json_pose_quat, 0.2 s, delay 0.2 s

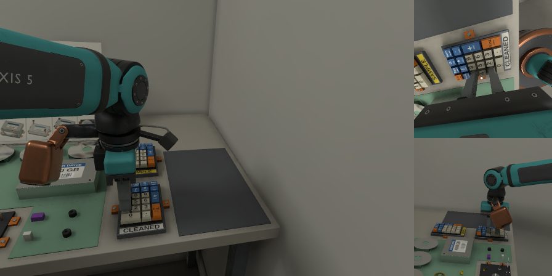R 496 159 37, 0 0 -100, -63 -77 0, 26. Camera 255 -191 379, 74 51 -45, 60 -80 7
{"arm": {"position": [0.496, 0.159, 0.037], "rotation": [0.001, -0.941, 0.337, 0.001], "gripper": 0.026}}

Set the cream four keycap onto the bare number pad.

{"arm": {"position": [0.495, 0.158, 0.041], "rotation": [0.000, -0.941, 0.337, -0.003], "gripper": 0.025}}
